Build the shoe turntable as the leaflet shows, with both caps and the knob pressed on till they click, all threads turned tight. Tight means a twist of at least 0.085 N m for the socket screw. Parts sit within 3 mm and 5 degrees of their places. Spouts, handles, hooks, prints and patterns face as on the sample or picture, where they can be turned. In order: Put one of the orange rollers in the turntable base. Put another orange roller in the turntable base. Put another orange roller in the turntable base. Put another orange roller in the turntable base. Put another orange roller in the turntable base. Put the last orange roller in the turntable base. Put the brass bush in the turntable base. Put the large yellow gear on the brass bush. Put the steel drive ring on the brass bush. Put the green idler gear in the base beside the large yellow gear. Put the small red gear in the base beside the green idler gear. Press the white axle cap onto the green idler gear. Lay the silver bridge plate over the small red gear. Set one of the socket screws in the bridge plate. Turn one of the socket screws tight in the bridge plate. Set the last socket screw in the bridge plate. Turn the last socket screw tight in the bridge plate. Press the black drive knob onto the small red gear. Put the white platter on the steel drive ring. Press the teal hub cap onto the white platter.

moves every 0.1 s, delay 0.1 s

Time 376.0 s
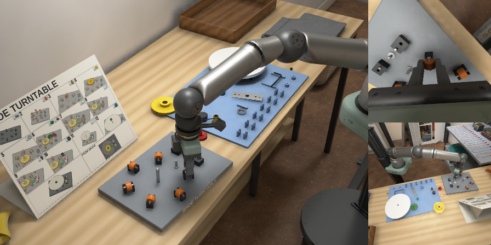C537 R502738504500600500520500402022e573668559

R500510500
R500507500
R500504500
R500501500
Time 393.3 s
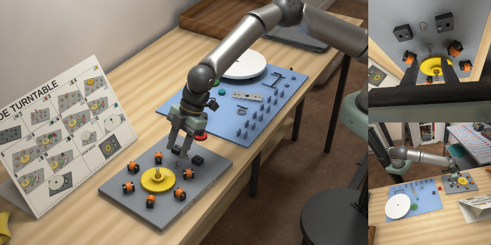C537 R494732518469591473567501426044e577654593

R534504543501498498500e523481539
R535503542e524483537
R535504542501499498500
R535504542501498498500
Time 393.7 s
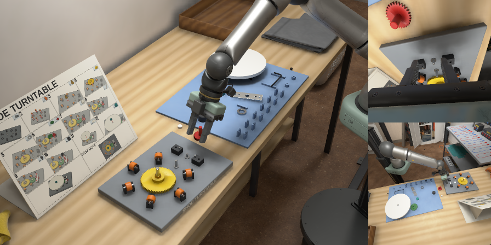C537 R509733537471592474569501427044e587644610

R534504542501498498500
R534503542e530489530
R534503542501499498500e531491530
R534504543501499498500e532492528
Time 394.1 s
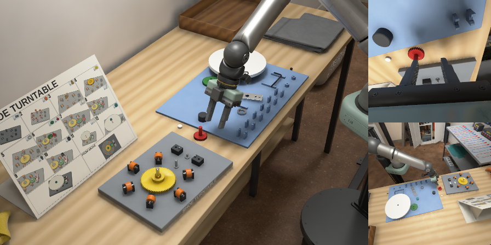C537 R524735556473593474570501429044e600637623

R534504542501498499500e534492527
R534505540e534495525
R532507539501499498500e532498523
R526509531
